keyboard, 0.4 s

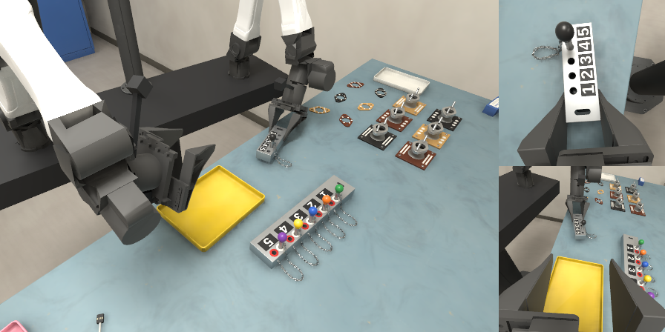R -82 364 457, 55 43 71, 81 -6 -59, 75. L 100 538 713, -23 85 -47, -90 -1 43, 40. Camera 565, 3 68 74, 100 -4 0

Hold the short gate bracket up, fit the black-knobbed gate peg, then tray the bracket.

L> a21 r50 s36 i1 e8 l1 x10
